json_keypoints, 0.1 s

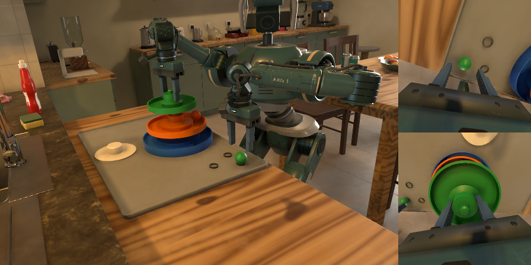R 446 -106 178, 0 0 -100, 1 -100 0, 51. L 435 187 75, 0 0 -100, -7 -100 0, 58. Base. Camera 1079 711 454, -63 -68 -38, -71 70 -7
{"right": {"points": [446.7, -105.3, 297.7, 446.0, -70.4, 177.6, 446.6, -140.9, 177.8]}, "left": {"points": [434.4, 187.2, 194.8, 431.8, 147.8, 74.9, 437.6, 225.8, 74.7]}, "base": [0.0, 0.0, 0.000]}

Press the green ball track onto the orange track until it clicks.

{"right": {"points": [446.1, -95.4, 294.7, 445.7, -66.0, 174.8, 446.3, -124.0, 174.6]}, "left": {"points": [434.4, 186.9, 195.1, 431.8, 147.5, 75.2, 437.6, 225.5, 75.0]}}
